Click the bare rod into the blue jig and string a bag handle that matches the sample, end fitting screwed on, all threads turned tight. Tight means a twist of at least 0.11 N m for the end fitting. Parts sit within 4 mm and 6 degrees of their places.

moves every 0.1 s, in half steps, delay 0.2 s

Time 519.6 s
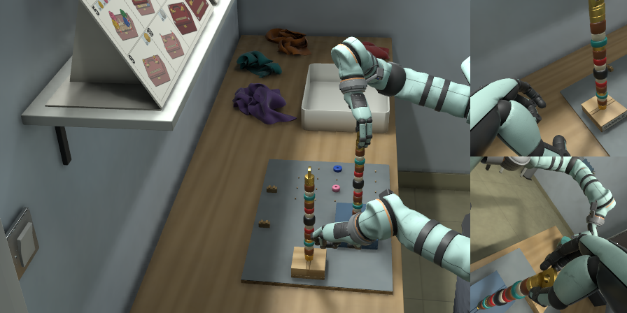C532 R563720611499600500510500401025t513521604i518558605m504558605e594716683 L540743541508591542598500482029t513489591i513432591m505463562e618711472

Rt500503499i501500500m500500499
Rt500507498i500498499m500499499
R502498502500502500500t501511497i500496499m500498499
R502498502500518500500
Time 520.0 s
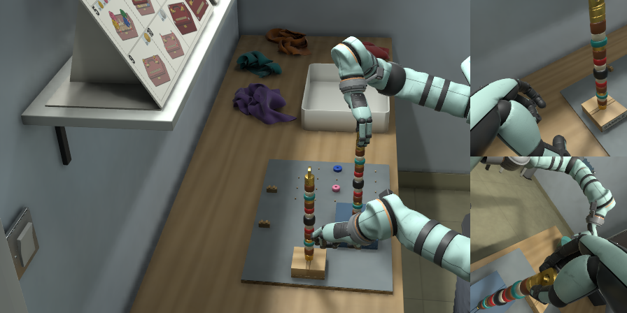C532 R563720611499600500510500401019t513523604i518554605m504554605e594716683 L540743541508591542598500482029t513489591i513432591m505463562e618711472

R504496499500536500500t500511497i500495499m500496499
R504496499500556500500e513496526
R502496500500574500500t501511497i499495498
R502498500500582500500t502512497i499494498m500496499
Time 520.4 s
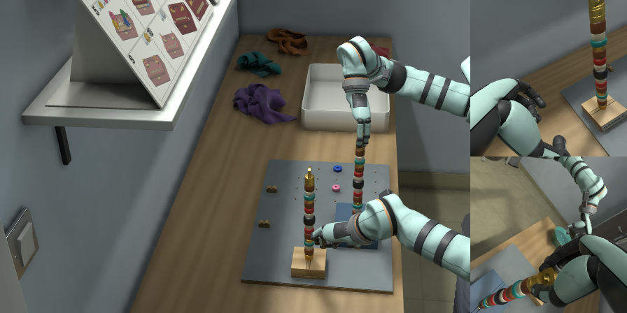C532 R563720611500600500484500401016t512525604i518553605m504554605e596715687 L541743541508591542598500482029t513489591i513432591m505463562e618711472

R502498500498582500500
R500496500498582500500
R500498500500582500500m500495498e515448495
R500498500500582500500
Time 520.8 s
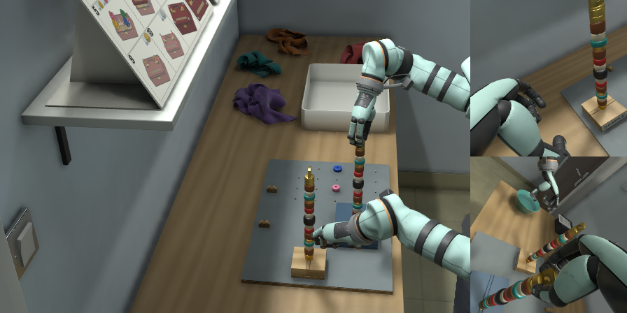C532 R563720611500600500435500424015t512525604i518553604m503554605e600708692 L541743541507591542598500482029t513489591i513432591m505463562e618711472

R500496500498582500500
R500496502498584500500
R500498502500584500500
R500498502500582502500
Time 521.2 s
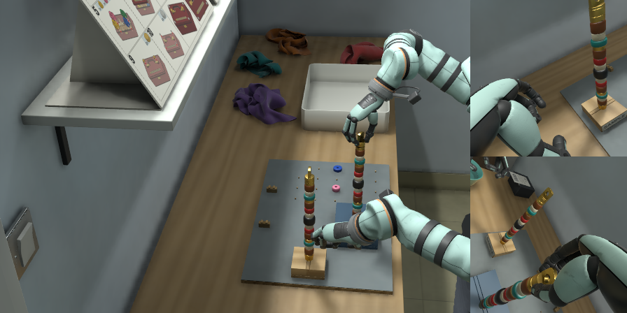C532 R562720611500600500401500484015t513525604i518553604m503553605e605690686 L541743541508591542598500482029t513489591i513432591m505463562e618711472

R500496502500582502500
R500498502500582500500
R501498504500580500500
R503496504500568502500
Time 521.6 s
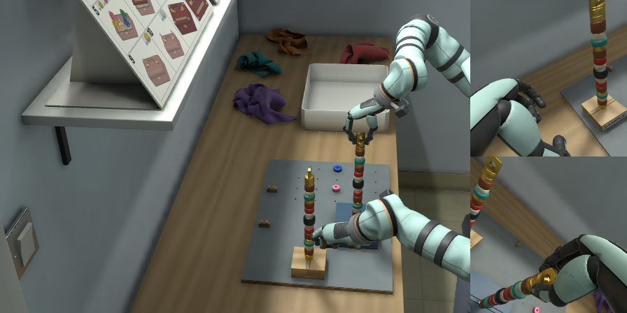C532 R562720611500600500411500545015t513525604i518553604m503553605e611675671 L541743541508591542598500482029t513489591i513432591m505463562e618711472

R503496504500550502500e510482445
R503496504500526502500
R502498502500508502500
hold
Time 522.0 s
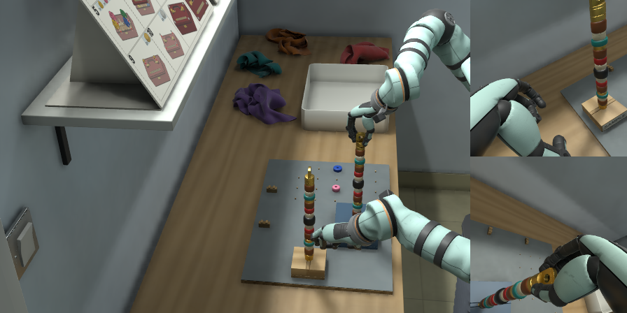C532 R562720611500600500434500575015t513525604i518553604m503553605e615669659 L540743541508591542598500482029t513489591i513432591m505463562e618711472

R503496504500500500500
hold
R502498502500498500500t501510497i500496499m500497499
R502498502500492500500t500503500i500499500m500499500
R503498504500480500500t500499500i500501500m500501500
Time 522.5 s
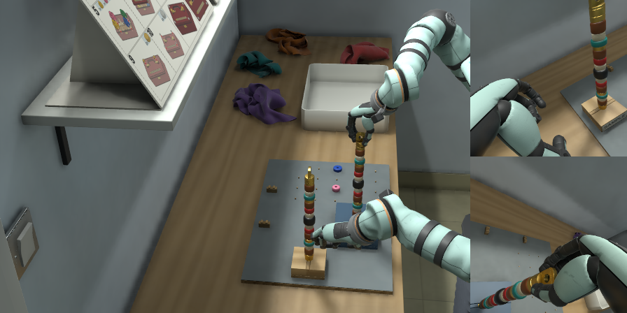C532 R562720611500600500434500575015t513525604i518553605m503553605e615669659 L540743541508591542598500482029t513489591i513432591m505463562e618711472

R502498502500448500500t500499500i500501500m500501500
R504498501500418500500t500498500i500502500m500502500
R505498503498406500500t500498500i500502500m500503500
R504498501498404500500t500498500i500502500e460588589
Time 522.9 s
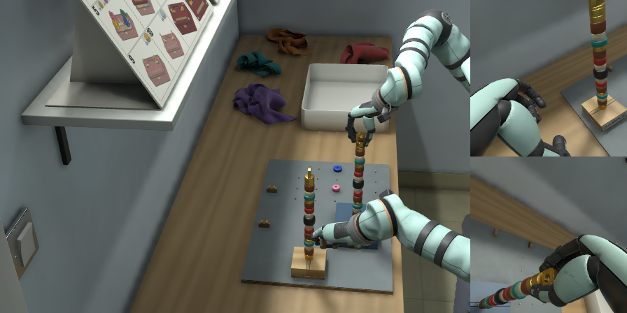C532 R562720611500600501421500561018t513524605i518554605m503554605e613672665 L541743541507591542598500482029t513489591i513432591m505463562e618711472

R504496501500402500500i500501500
R504498501500402500500t500499500i500501500
R504498501500404500500i500501500m500501500
R504498501498402500500t500499500i500502500
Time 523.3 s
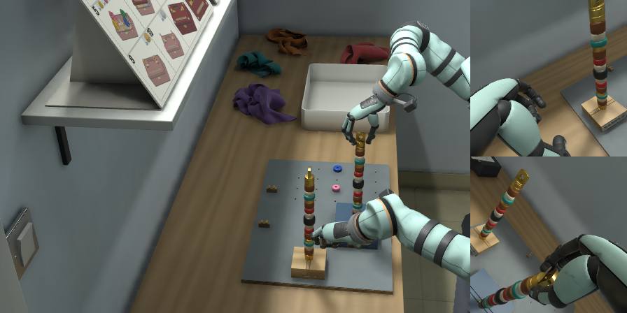C532 R562719611500600501401500484023t513522605i518556605m503557605e604693687 L540743541507591542598500482029t513489591i513432591m505463562e618711472

R503498504498402498500
R503498504500404498500
R504498501500404498500e467562476
R504498501500406500500
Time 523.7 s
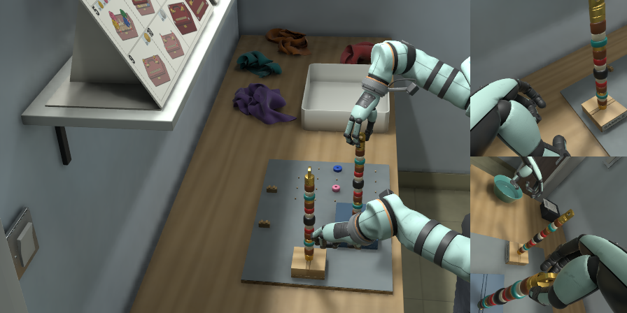C532 R563719611499600500431500428024t513521605i518558605m503558605e601706692 L541743541507591542598500482029t513489591i513432591m505463562e618711472

R502498502500420500500
R502498502500440500500
R504498501500468500500
R504496501500490500500
